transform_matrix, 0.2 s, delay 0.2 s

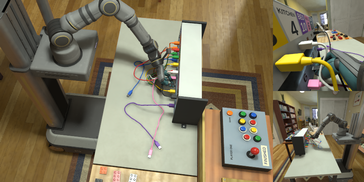R 587 -55 91, 80 -18 -57, -25 -97 -4, 0, tips 4 33 102, 13 52 106, 6 38 53. Base. Camera 490 -824 1262, -6 51 -86, 99 12 0
matrix: 0.548 -0.250 0.798 0.587 -0.178 -0.967 -0.181 -0.055 0.817 -0.043 -0.575 0.091; gripper: 0.000; thumb: 0.004 0.033 0.102; index: 0.013 0.052 0.106; middle: 0.006 0.038 0.053
base: 0.000 0.000 0.000

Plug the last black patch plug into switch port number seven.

matrix: 0.609 -0.113 0.785 0.572 -0.078 -0.994 -0.082 -0.059 0.789 -0.012 -0.614 0.087; gripper: 0.015; thumb: 0.015 0.020 0.104; index: 0.012 0.059 0.105; middle: 0.006 0.037 0.061
